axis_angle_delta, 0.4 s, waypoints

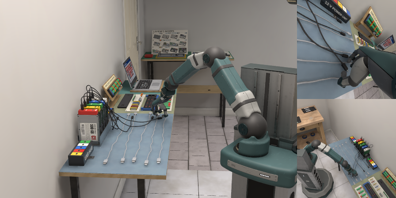R -103 -617 15, -13 8 -99, -8 -99 -7, 21, tips 17 22 106, 17 72 108, 6 44 74. Base. Camera 1325 566 681, -72 -64 -29, -66 75 -2

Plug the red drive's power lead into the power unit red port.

position: 0.3 1.7 -1.1; rotation: 0.50 0.77 -0.39 0.1; gripper: 2.2; thumb: 0.0 0.0 0.0; index: 0.0 0.0 0.0; middle: 0.0 0.0 0.0
base: 0.0 0.0 0.0
